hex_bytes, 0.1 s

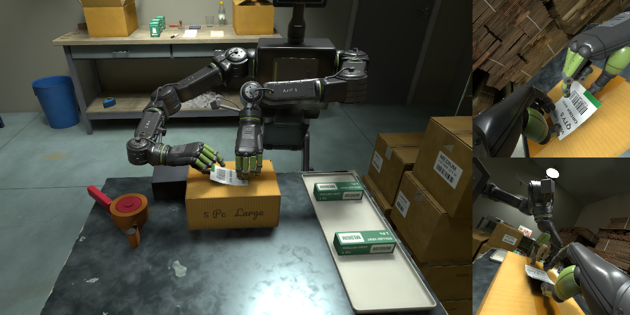R -62 522 789, 74 67 2, 66 -72 -22, 20, tips 15 22 124, 15 71 126, 7 44 74, -10 40 66, -22 39 59. L 17 534 789, -1 100 2, 8 -2 100, 30, tips 15 -24 124, 21 -69 125, 4 -69 125, -13 -70 121, -27 -72 109. Base. Camera 680, 0 53 85, 100 0 0

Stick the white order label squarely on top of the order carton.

800800800800800800C97800800800800800800800800800800800800800800800800800800800800800AF3800800800800800800800800800800800800800800800800800800
